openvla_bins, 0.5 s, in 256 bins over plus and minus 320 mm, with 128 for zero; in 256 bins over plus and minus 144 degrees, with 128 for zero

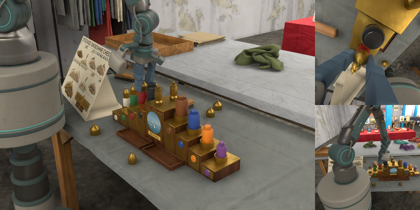R -67 -66 1337, -11 85 52, -68 31 -66, 35. Base. Camera 1340, -3 -92 -38

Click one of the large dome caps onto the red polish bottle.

128 127 127 128 128 128 134 128 128 128
